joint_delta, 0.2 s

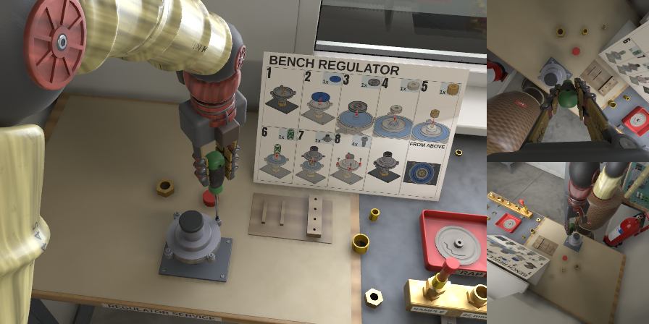R joints 14 -4 32 108 4 42 124, 482 -98 255, 5 3 -100, 64 -77 1, 30. Torso joints 249. Camera -37 -179 950, 61 4 -79, 7 -100 1

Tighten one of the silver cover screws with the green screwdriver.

R491497500507478487801491
